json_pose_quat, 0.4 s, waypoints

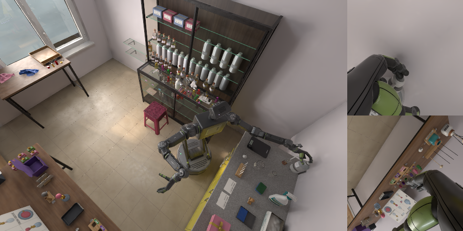R 361 -646 368, -56 -75 -33, 77 -33 -55, 96, tips 15 -12 123, 21 106 124, 4 106 125, -13 107 122, -28 104 102. L 684 643 314, 91 -14 -38, -16 -99 -3, 63, tips 15 -8 124, 24 -85 125, 8 -87 125, -10 -40 66, -22 -39 60. Base. Camera 617 -698 1688, -50 24 -83, 38 92 4
{"right": {"position": [0.361, -0.646, 0.368], "rotation": [0.089, 0.585, 0.570, -0.570], "gripper": 0.096, "thumb": [0.015, -0.012, 0.123], "index": [0.021, 0.106, 0.124], "middle": [0.004, 0.106, 0.125], "ring": [-0.013, 0.107, 0.122], "little": [-0.028, 0.104, 0.102]}, "left": {"position": [0.684, 0.643, 0.314], "rotation": [0.031, 0.827, -0.078, 0.556], "gripper": 0.063, "thumb": [0.015, -0.008, 0.124], "index": [0.024, -0.085, 0.125], "middle": [0.008, -0.087, 0.125], "ring": [-0.010, -0.040, 0.066], "little": [-0.022, -0.039, 0.060]}, "base": [0.000, 0.000, 0.000]}

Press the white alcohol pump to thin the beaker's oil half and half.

{"right": {"position": [0.362, -0.644, 0.368], "rotation": [0.090, 0.585, 0.572, -0.568]}, "left": {"position": [0.685, 0.642, 0.310], "rotation": [0.044, 0.839, -0.067, 0.538], "gripper": 0.060, "thumb": [0.015, -0.009, 0.125], "middle": [-0.002, -0.080, 0.125], "ring": [-0.010, -0.040, 0.065], "little": [-0.021, -0.039, 0.059]}}
